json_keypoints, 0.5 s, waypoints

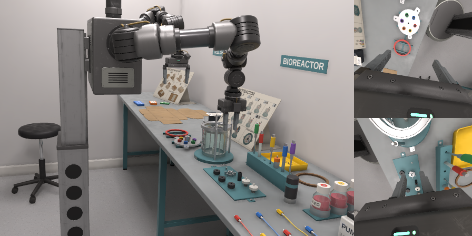R 514 -166 190, 0 0 -100, 100 4 0, 34. L 399 254 324, 0 0 -100, -99 -10 0, 110. Base. Camera -116 -1385 552, 30 92 -24, 95 -30 5
{"right": {"points": [514.0, -165.9, 309.5, 487.3, -166.7, 189.4, 541.7, -164.7, 189.6]}, "left": {"points": [398.7, 253.8, 444.3, 334.2, 246.7, 324.3, 463.5, 260.3, 324.4]}, "base": [0.0, 0.0, 0.000]}

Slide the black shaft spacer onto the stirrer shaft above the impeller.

{"right": {"points": [509.3, -277.3, 226.6, 484.1, -278.0, 106.5, 535.4, -276.1, 106.7]}, "left": {"points": [398.9, 253.8, 444.0, 334.3, 246.8, 324.0, 463.6, 260.4, 324.0]}}
